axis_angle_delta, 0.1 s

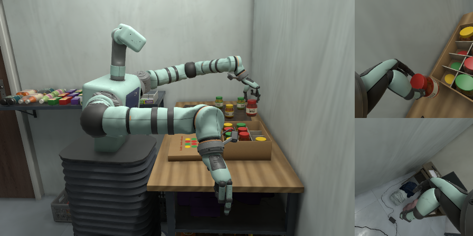R 531 -585 142, 0 0 -100, 33 -94 -1, 38, tips 12 5 104, 13 73 105, 5 37 62. L 658 218 186, 0 0 -100, -97 24 0, 24, tips 13 -14 104, 12 -64 105, 5 -37 53. Base. Camera 543 -1170 546, -18 93 -31, 98 17 -4

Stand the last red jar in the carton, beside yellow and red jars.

right position: 0.0 0.0 0.0; gripper: 3.8; thumb: 0.0 0.0 0.0; index: 0.0 -0.1 0.0; middle: 0.0 0.0 0.0
left position: 0.4 -5.2 0.0; rotation: -0.08 -0.03 -1.00 7.5; gripper: 0.9; thumb: 0.1 -2.0 -0.5; index: 0.3 2.0 -0.5; middle: 0.0 0.0 0.0
base: 0.0 0.0 0.0
